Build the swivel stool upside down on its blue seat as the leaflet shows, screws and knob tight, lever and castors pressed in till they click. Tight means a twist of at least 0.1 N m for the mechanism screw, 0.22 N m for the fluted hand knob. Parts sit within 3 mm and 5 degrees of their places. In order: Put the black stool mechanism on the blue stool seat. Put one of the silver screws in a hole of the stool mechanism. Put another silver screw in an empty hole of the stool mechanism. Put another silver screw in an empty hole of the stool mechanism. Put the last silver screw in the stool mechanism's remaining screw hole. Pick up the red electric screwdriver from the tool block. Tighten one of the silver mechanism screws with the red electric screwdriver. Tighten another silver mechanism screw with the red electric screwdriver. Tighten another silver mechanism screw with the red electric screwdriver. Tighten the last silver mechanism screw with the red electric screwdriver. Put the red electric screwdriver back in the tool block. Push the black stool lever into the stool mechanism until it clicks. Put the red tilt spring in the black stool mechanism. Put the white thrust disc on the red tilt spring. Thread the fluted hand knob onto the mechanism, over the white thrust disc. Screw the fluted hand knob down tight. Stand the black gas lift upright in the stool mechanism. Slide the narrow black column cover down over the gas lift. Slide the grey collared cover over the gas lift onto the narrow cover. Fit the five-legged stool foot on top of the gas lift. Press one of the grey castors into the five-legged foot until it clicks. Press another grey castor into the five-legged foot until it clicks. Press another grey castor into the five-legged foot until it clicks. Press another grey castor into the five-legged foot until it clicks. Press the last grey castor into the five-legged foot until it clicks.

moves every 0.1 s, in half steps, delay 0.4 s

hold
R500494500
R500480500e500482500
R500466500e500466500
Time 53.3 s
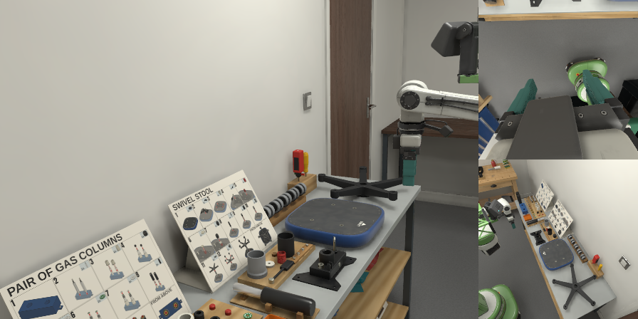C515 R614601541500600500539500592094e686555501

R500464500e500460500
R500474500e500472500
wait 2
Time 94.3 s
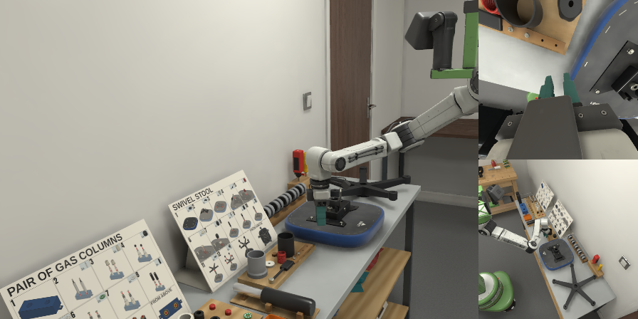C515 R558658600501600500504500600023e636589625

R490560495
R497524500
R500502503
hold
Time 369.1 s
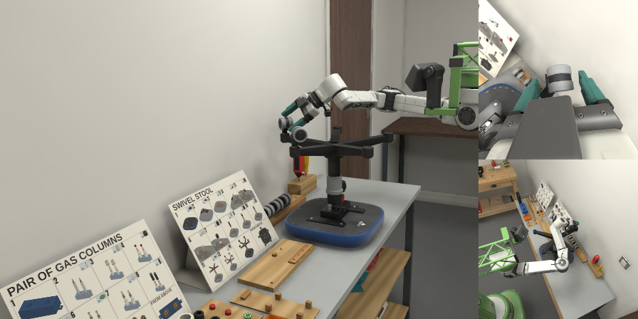C515 R545578678424560524478441578078e655567714

R521486585498462501500e580514537
R519488587497462503500e574514531
R520488588497462503500
R520490588498462504500
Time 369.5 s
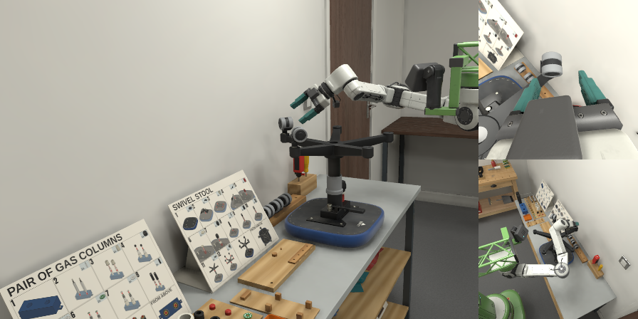C515 R553572686421560512466442574078e670568722

R522492587500462503500
R522508587498462501500
R521528582498464501500
R516558565498470501500
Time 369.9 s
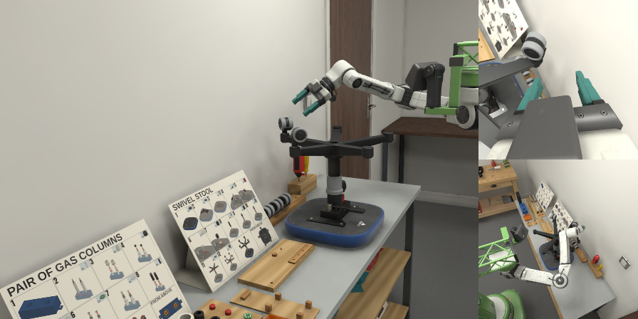C515 R558570704420559488448442563068e682571727

R512582545501478502500e499546498
R507600523501488502500e510554499
R505606512
R501608502
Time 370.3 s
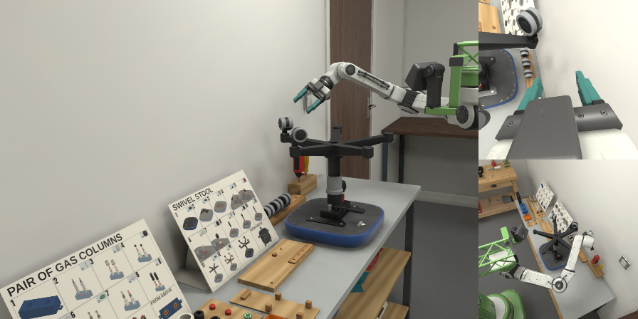C515 R562573722425558467434442548068e683577727

R500608500e509564492
R500608500e511558491
R500608500e508558488
R500608500e505558485
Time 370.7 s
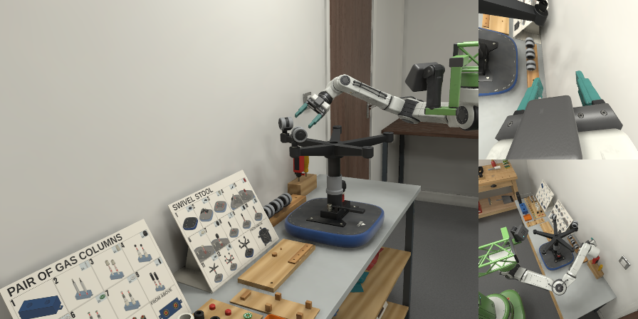C515 R564595726427557461431442543068e685590727

R500608500e504556483
R501610502e500554482
R502608499e500554479
R498606491e496550477
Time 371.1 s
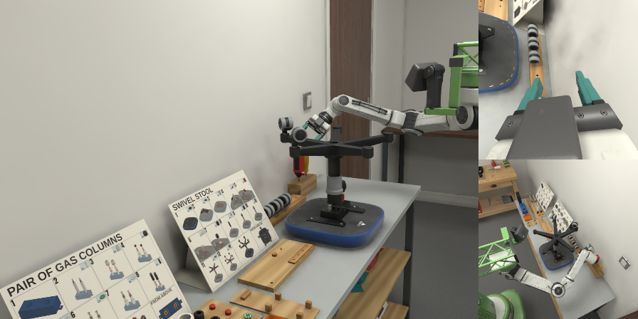C515 R563618726427557461431442543068e687603724

R490600482
R476584457
R465560432
R455534414
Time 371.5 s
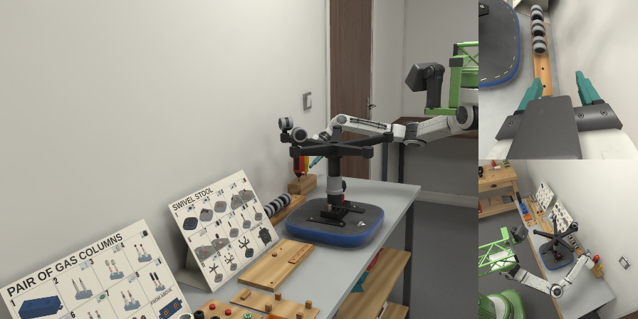C515 R563641726427557462431442543068e687614719

R450516408e467512481
R448506403e463506482
R451504410e462506480
R472502443500500500500e474508485
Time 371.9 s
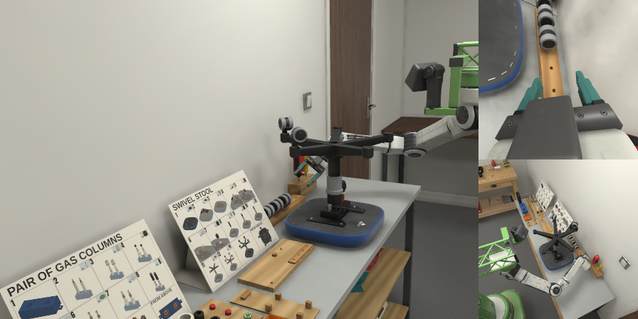C515 R558657716428557461431442543068e682622713

R490500479
hold
hold
hold
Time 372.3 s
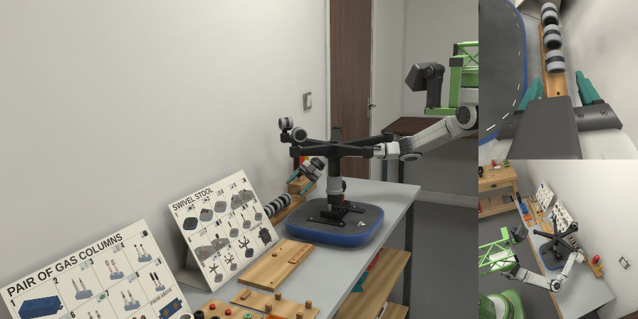C515 R547659696428557462431442543068e675623710

R486514493
R474530485
R469534482
R471526485
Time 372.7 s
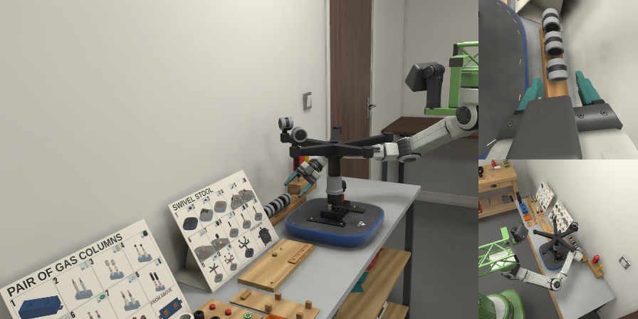C515 R547658696428557462431442543068e675624710

R475520487
R478518487
R481516490
R481514490
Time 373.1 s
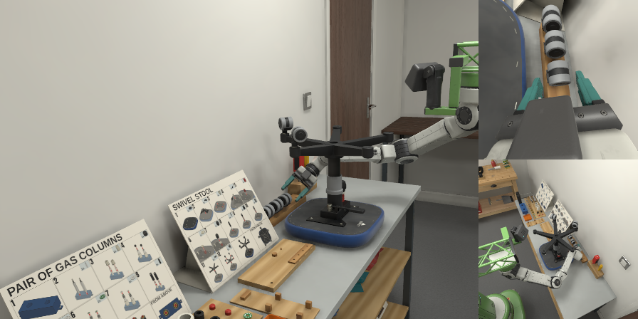C515 R542664693428557461431442543068e669625706

R488508495
R496502498
hold
R502500499500500500460
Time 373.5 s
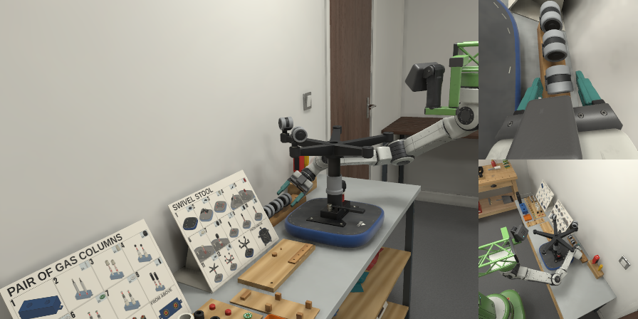C515 R537668691428557461431442543068e664625703

R502500499500500500460
R500498500500500500460
R500498500
R500500500500500500460
R500500500500500500490
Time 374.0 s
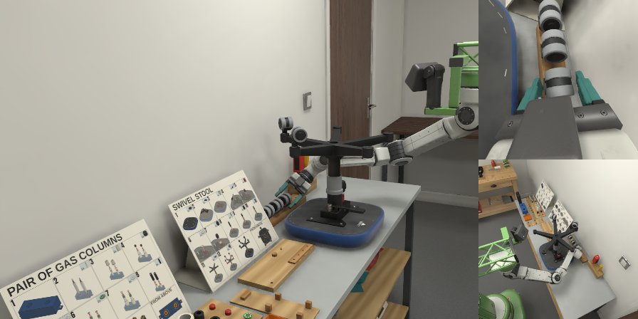C515 R536669690428557462431442543068e663625702

R500500500500500500490
R500500500500500500490
hold
hold
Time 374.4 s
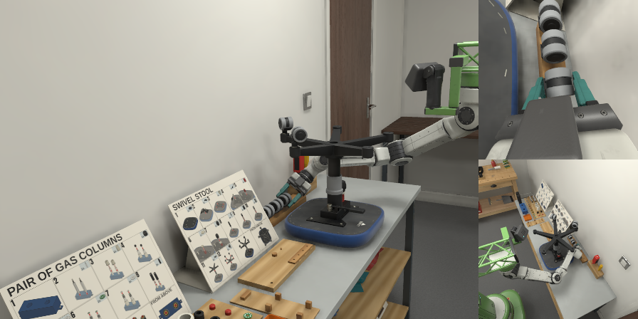C515 R536669690428557462431442543055e663625702

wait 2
R500484500
R500470500
R503458503e504480517
R512460514
R532470544
R554482572
R566486589
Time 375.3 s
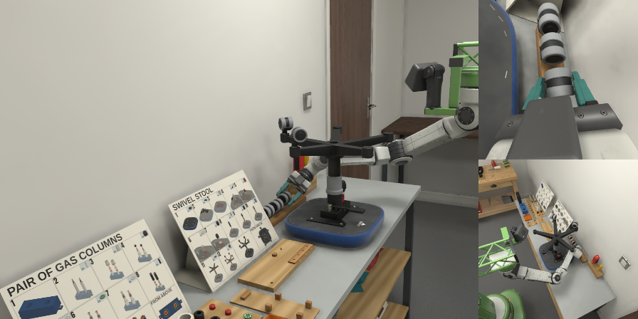C515 R536664690428557462431442543055e664623704

R569488589e556492534
R567486587
R564480587
R558460577
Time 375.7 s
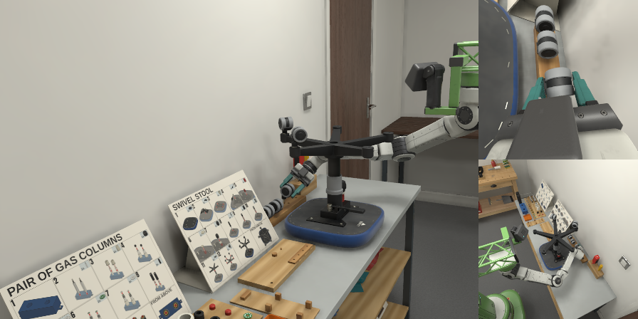C515 R544660701427557462431442543055e673622710

R548436565e535466531
R531410539e523454533
R513394518e511448528
R504388505e502446524
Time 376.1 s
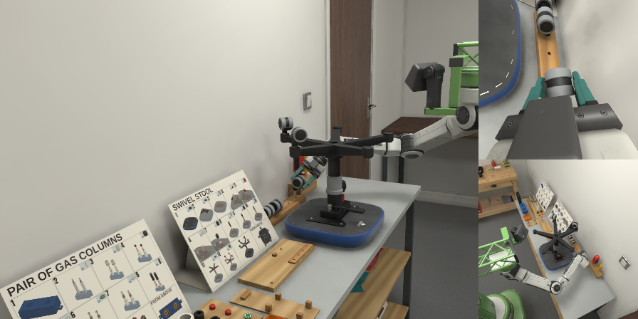C515 R558656719427557462431442543055e683620715

R500388500e498444523
R500388500e494444521
R500386497e494442518
R500386497e492442515
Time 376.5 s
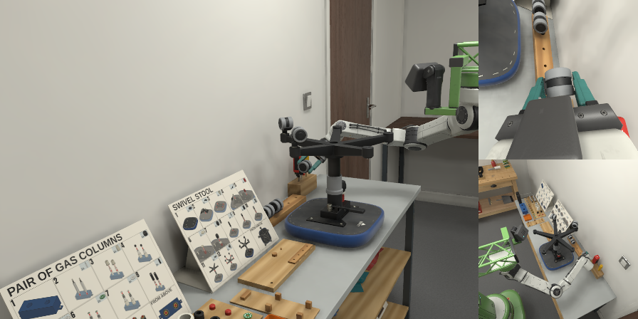C515 R563637727428557462431442543055e687609721

R500388500e490436513
R500388500e488436510
R500386500e485434507
R503388497e487430506
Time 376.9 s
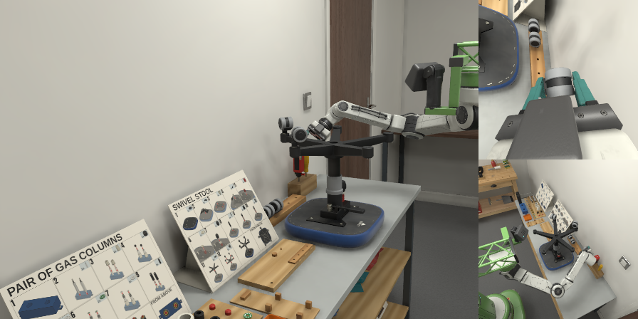C515 R564613726428557462431442543055e686597725

R509390492
R529400478499500498500
R551418464499502498500
R572448451499504498500e567484516
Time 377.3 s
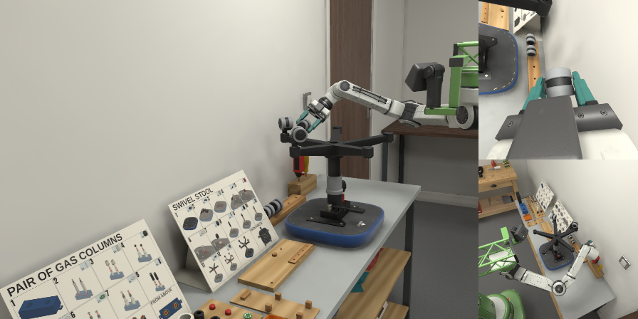C515 R564589726428557462431442543055e684583727

R585478442497504497500
R591496437497502497500e590510512
R593504436497502497500
R594512437497502497500
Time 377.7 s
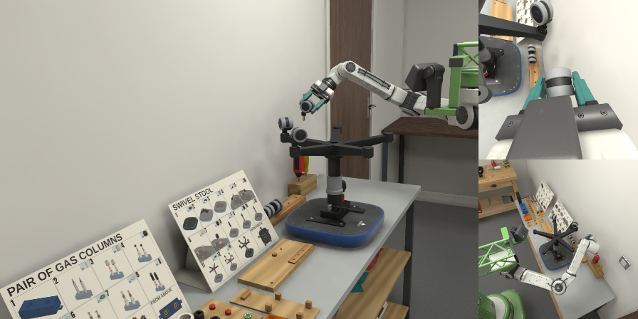C515 R571570721427558463431442544055e691575729

R588518443e580520497
R555514463e553512497
R519506486e517506498
hold
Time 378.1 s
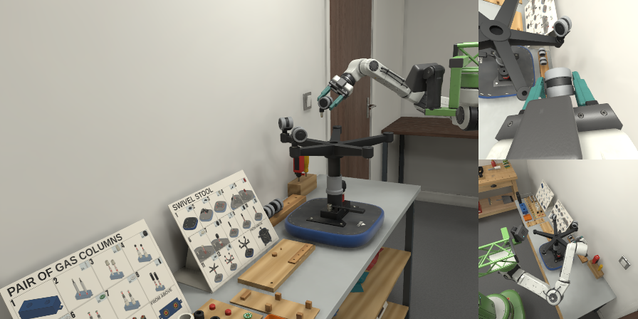C515 R590569708428559464432444547055e709578731

R500498500
hold
R500506500500502500500
R501516502497502500500
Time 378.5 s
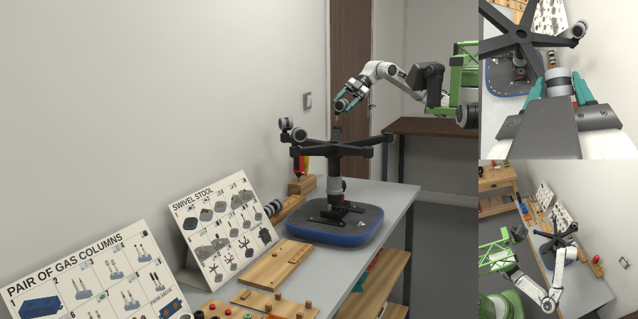C515 R599572702428559464431445547055e716580730

R501522502496502498500
R500522503
R501518502
R501516502
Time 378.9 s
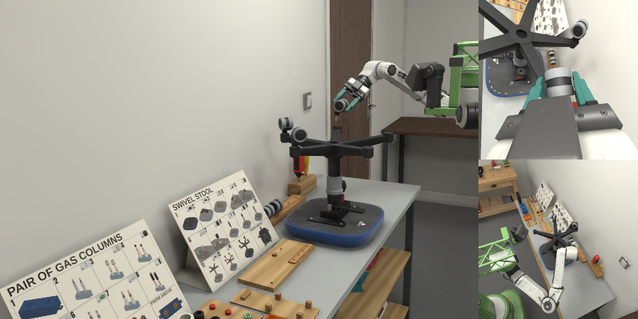C515 R599573702428559464431445548055e716581730

R500514500
R500514500
R500512500
R500512500
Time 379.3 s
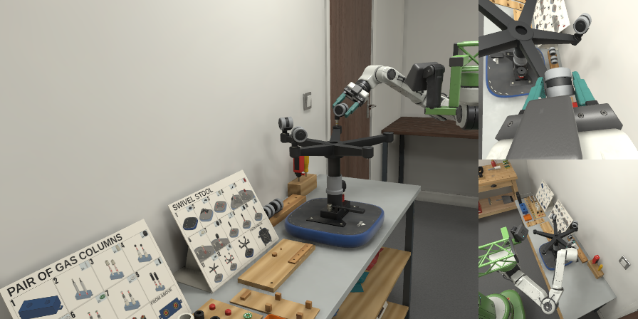C515 R600577702428559464431446549055e717584730

R500510500
hold
hold
hold
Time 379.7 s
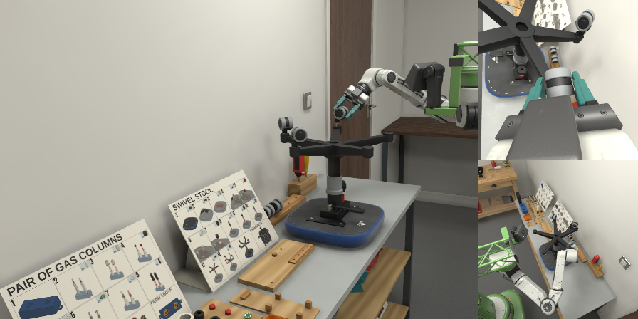C515 R599580702428559463431446549055e717587730

R489502502500504500500
R476502502500508500500e490486503
R469502503500510500500e484488503
R469502503500512500500e481490503
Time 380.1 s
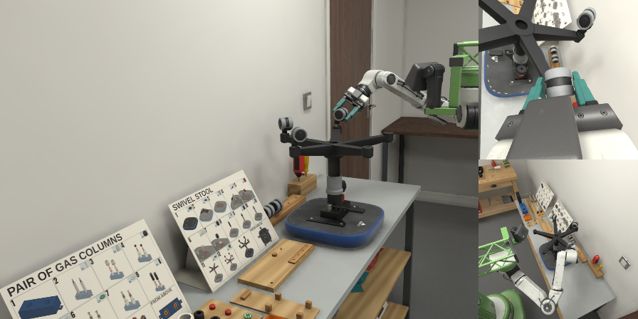C515 R599581702428559464432446549055e717587729

R462502501501514502500e476494502
R455502499501516502500
R448498498500516500500
R445500497500516500500
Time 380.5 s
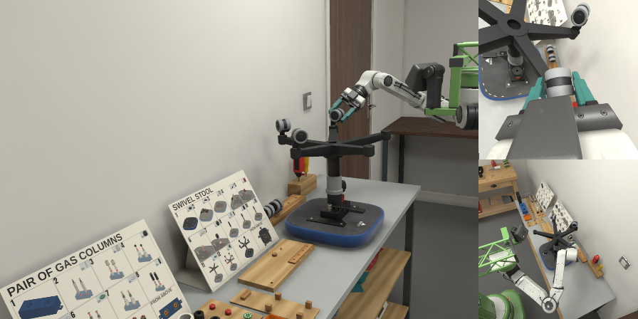C515 R593582703426559468435447554055e714585730

R444500496500518500500
R444498493498518501500
R446498489498518501500
R446500486500518500500
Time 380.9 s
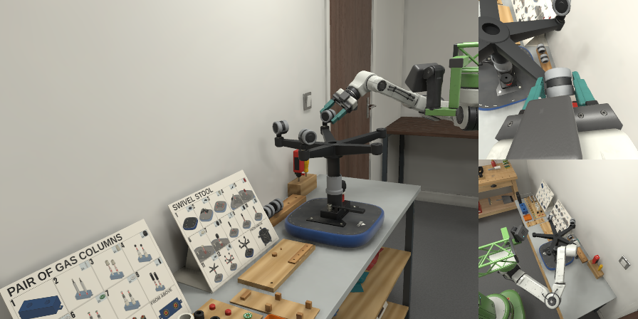C515 R583582703423559478441446561055e706583730

R447500482500518500500e445486492
R449500481500518500500
R450498479498518501500
R451500476498518501500
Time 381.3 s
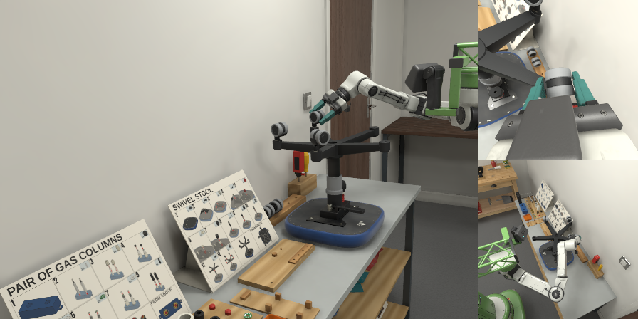C515 R571582701420559488450446568055e694581730

R451500474498516501500
R452500472500516500500
R455498470500518500500
R458498467500518500500
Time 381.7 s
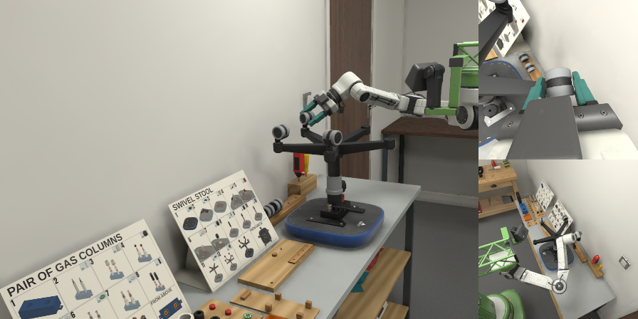C515 R560582697419559499460446574055e682579727

R459500464498516501500e441486474
R462500465498516501500
R466500466500516500500
R471500469500514500500
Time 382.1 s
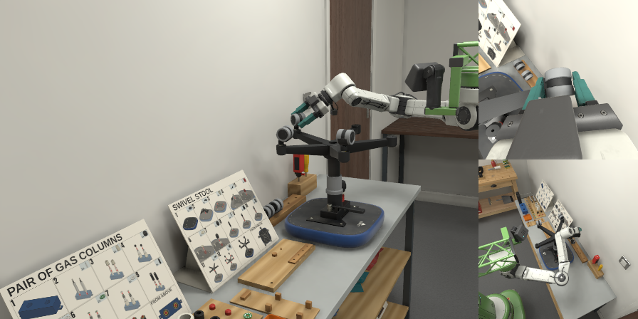C515 R551582691420559510469446578055e669578722

R478500474500512500500
R482498476498510501500
R482498476498508501500
R483500477500508500500
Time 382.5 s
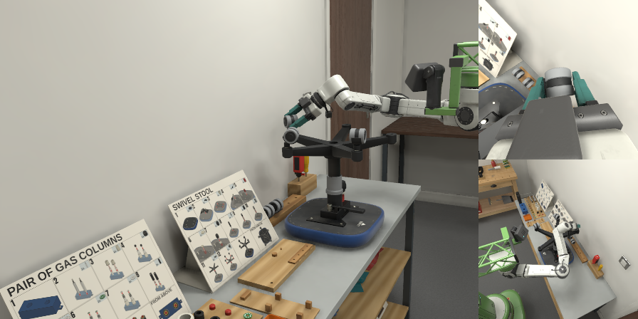C515 R543582684421559519479446581055e658575716

R491500487
hold
R500498500
hold
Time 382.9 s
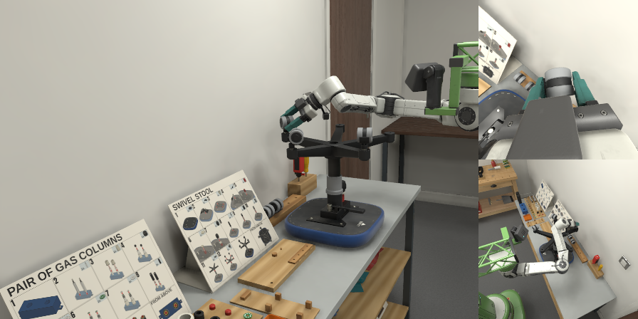C515 R539582679422559524484446583055e651575712

hold
R497504503497500497500
R493508504496500495500
R490510506495500494500
R490510506496500495500
